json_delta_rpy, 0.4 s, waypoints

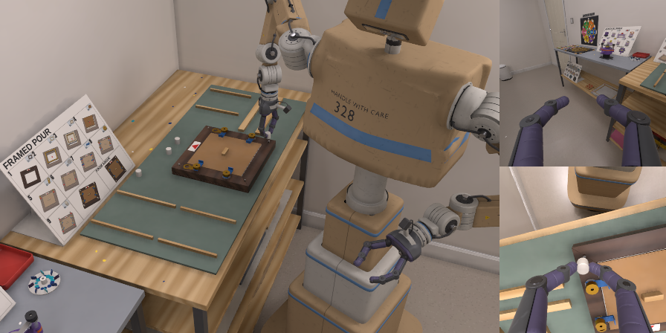R -86 -460 879, 0 0 -100, 100 8 0, 14, tips 0 -16 145, 0 16 146. L 330 180 970, 90 -33 -27, -35 -94 0, 42, tips 0 30 146, 0 -29 147. Base. Camera 1165 511 1937, -61 -51 -61, -65 76 1

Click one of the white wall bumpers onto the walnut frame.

{"right": {"position": {"x": 1.4, "y": -1.1, "z": -0.1}, "grip": 0.00, "thumb": {"thumb_x": 0.0, "thumb_y": 7.7, "thumb_z": -2.9}, "index": {"index_x": 0.0, "index_y": -12.2, "index_z": -5.2}}, "left": {"position": {"x": -0.1, "y": 0.3, "z": 0.1}, "rotation": {"roll": 0.0, "pitch": 0.1, "yaw": 0.0}, "thumb": {"thumb_x": 0.0, "thumb_y": 0.2, "thumb_z": -0.3}, "index": {"index_x": 0.0, "index_y": -0.6, "index_z": -0.2}}}
